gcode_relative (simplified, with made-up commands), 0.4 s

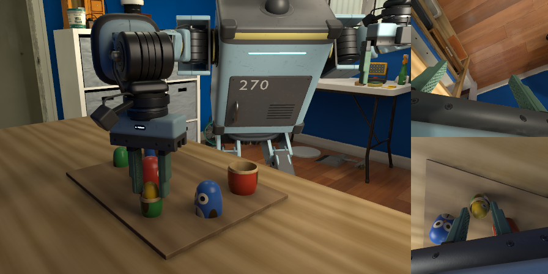R 655 -328 56, 0 0 -100, -37 -93 0, 37. L 411 203 203, 0 0 -100, 0 100 0, 110. Base. Camera 1144 -267 281, -96 6 -28, 6 100 0

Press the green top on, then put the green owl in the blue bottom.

T1 G91 G1 X-9.5 Y-3.8 Z25.5 A-0.1 B0.2 C-1.0 S37.1
